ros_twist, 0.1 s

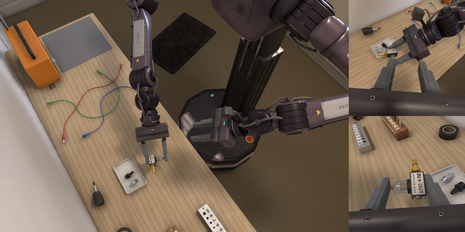R 558 201 81, 34 79 -52, 92 -40 -1, 54. L 434 246 241, 62 -54 -57, -68 -73 -3, 36. Camera 709 526 1088, -26 -38 -89, -83 56 1

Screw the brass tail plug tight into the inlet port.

right_twist: {linear: {x: 0.011, y: 0.054, z: -0.085}, angular: {x: -0.21, y: 0.12, z: -0.89}}
right_gripper: {position: 0.045}
left_twist: {linear: {x: 0.000, y: 0.000, z: 0.000}, angular: {x: 0.00, y: 0.00, z: 0.00}}
left_gripper: {position: 0.036}
